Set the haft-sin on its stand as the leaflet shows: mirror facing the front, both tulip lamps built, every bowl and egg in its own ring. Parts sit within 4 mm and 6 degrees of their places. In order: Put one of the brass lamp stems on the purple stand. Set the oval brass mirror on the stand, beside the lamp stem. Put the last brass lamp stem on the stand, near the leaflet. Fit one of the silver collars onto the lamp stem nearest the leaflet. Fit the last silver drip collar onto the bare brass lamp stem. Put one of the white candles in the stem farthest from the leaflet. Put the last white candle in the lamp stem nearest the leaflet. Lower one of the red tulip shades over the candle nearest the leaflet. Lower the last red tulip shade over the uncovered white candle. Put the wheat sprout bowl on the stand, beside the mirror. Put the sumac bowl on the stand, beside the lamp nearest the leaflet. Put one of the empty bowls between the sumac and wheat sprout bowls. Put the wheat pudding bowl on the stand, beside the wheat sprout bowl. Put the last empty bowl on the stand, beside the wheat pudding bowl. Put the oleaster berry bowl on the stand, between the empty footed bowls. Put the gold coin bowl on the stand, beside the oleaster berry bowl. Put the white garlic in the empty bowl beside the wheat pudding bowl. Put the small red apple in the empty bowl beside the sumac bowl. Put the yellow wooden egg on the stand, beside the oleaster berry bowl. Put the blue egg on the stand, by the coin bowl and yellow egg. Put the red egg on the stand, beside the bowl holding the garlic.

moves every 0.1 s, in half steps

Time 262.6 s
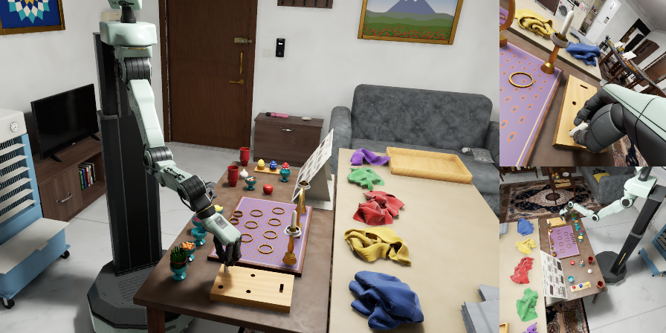C523 R494697519500600500586500449007t519540649i531566650m508568650r487549579e422648604

Rt501512497i499498498
Rr500500496
Rt501509497i499496498r500500497
Rm499494497r500500497
Rr500500497
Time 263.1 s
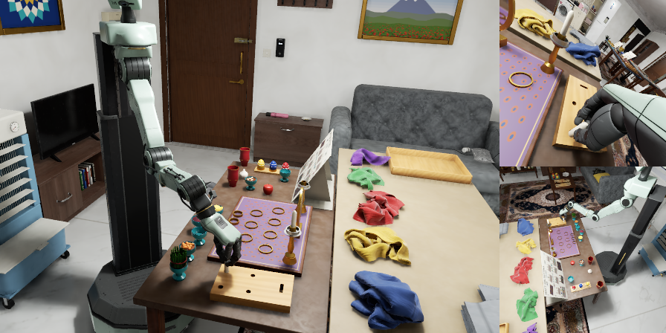C523 R494697519500600500586500449006t520542648i531567650m508568650r487549574e422648604

Rr500501497
R500496502
R500480502r500501497
R502462500
R502446500t500509498r500501497
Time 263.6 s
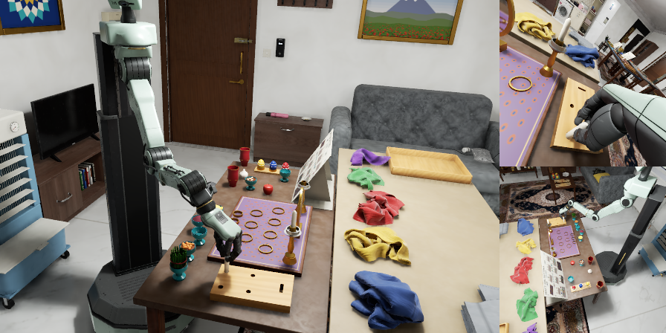C523 R494692519500600500586500449005t520542648i531567650m508567650r487550570e422648604

R505440509
R521442530500498502500
R537450554500496502500t500511497i499495499r500501499
R550460571500494500500t500512496i499495498m500493497
R555468579502494500500i498494498
